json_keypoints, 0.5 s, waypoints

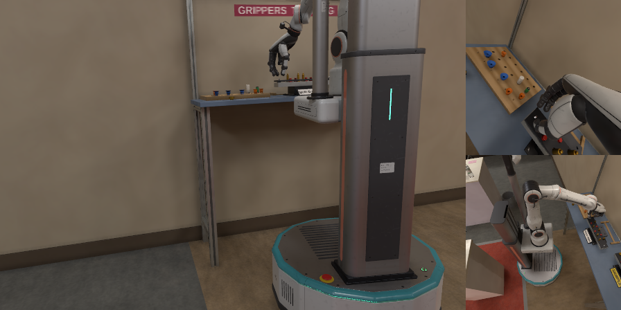R 545 163 973, 1 1 -100, 86 50 1, 30, tips 21 41 177, 34 92 178, 9 92 178, -14 57 94, -31 56 85. Base. Camera -1203 552 934, 97 -7 -21, -9 -100 -5
{"arm": {"points": [544.0, 161.0, 1093.1, 523.5, 149.9, 972.8, 566.6, 175.1, 973.5], "thumb": [21.4, 40.9, 176.8], "index": [33.6, 92.0, 178.4], "middle": [8.8, 92.4, 178.2], "ring": [-14.4, 57.3, 94.1], "little": [-30.6, 55.5, 84.8]}, "base": [0.0, 0.0, 0.000]}

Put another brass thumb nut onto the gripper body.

{"arm": {"points": [544.9, 160.7, 1080.8, 527.0, 145.4, 960.5, 564.0, 179.6, 961.2], "thumb": [21.6, 40.6, 176.9], "index": [33.6, 92.0, 178.5], "middle": [8.8, 92.6, 178.3], "ring": [-14.5, 57.4, 94.3], "little": [-30.2, 55.6, 84.6]}, "base": [-0.1, 0.1, 0.000]}
